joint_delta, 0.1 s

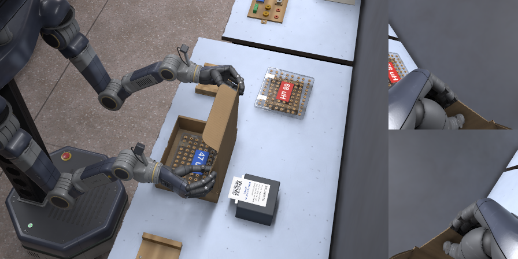R joints 6 36 -10 93 -4 -40 99, 697 -168 225, 80 60 -2, 60 -80 -1, 4, tips 15 37 124, 21 57 125, 4 56 126, -12 62 122, -27 64 109. L joints -8 38 7 91 -1 -39 86, 705 147 225, 78 -63 -1, -63 -78 1, 7, tips 15 -33 124, 21 -56 126, 4 -54 126, -13 -61 122, -28 -61 109. Torso joints 426. Base. Camera 842 -820 1335, -16 57 -81, 96 27 -1

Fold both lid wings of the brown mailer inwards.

R436488532515357473588496t502515495i499493498m500495497r500497499l500500500 L434493538516360495589493t501485495i499510496m500502498r500501500l500500500 B500500500
